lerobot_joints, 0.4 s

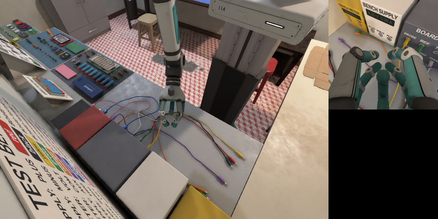R joints 20 65 125 -54 -57 134, 500 22 139, 60 50 -62, -1 -77 -64, 25, tips 0 -29 147, 27 -9 146, 8 9 147, 12 -17 93, -11 -4 146. Torso joints 940. Base. Camera 733 250 669, -40 -45 -80, -72 70 -3
{"j1.pos": 19.9, "j2.pos": 65.2, "j3.pos": 124.7, "j4.pos": -53.8, "j5.pos": -57.3, "j6.pos": 134.1, "grip.pos": 16, "thumb_x.pos": 0.0, "thumb_y.pos": -28.6, "thumb_z.pos": 146.6, "index_x.pos": 27.1, "index_y.pos": -8.7, "index_z.pos": 146.4, "middle_x.pos": 7.5, "middle_y.pos": 9.4, "middle_z.pos": 146.6, "ring_x.pos": 12.4, "ring_y.pos": -17.3, "ring_z.pos": 93.0, "little_x.pos": -11.0, "little_y.pos": -3.7, "little_z.pos": 146.2, "t1.pos": 940.0, "forward.pos": 0.0, "left.pos": 0.0, "turn_left.pos": 0.0}

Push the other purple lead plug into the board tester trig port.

{"j1.pos": 11.6, "j2.pos": 67.7, "j3.pos": 119.8, "j4.pos": -63.4, "j5.pos": -55.2, "j6.pos": 135.8, "grip.pos": 16, "thumb_x.pos": 0.0, "thumb_y.pos": -28.8, "thumb_z.pos": 146.7, "index_x.pos": 27.3, "index_y.pos": -8.8, "index_z.pos": 146.4, "middle_x.pos": 7.7, "middle_y.pos": 9.8, "middle_z.pos": 146.1, "ring_x.pos": 12.3, "ring_y.pos": -17.3, "ring_z.pos": 93.2, "little_x.pos": -11.6, "little_y.pos": -3.6, "little_z.pos": 146.2, "t1.pos": 940.0, "forward.pos": -0.1, "left.pos": 0.0, "turn_left.pos": 0.0}
